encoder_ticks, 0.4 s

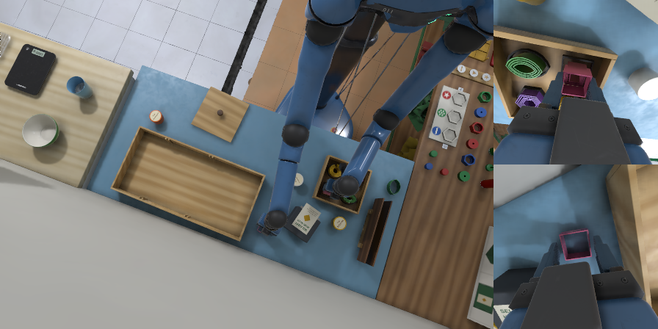R joints 8 46 39 -5 -71 20, 726 -330 42, 23 -12 -97, -46 -89 0, 64. L joints -30 30 73 0 -103 13, 540 -48 58, 0 0 -100, -30 -95 0, 44. Torso joints 731. Base. Camera 647 -421 1371, -15 -1 -99, -6 100 0
2143,2576,2489,1989,1241,2281,64,1708,2387,2875,2047,881,2192,44,731,0,0,2048

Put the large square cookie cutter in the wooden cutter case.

2143,2590,2434,1987,1281,2284,64,1708,2383,2832,2047,929,2192,35,731,0,0,2048
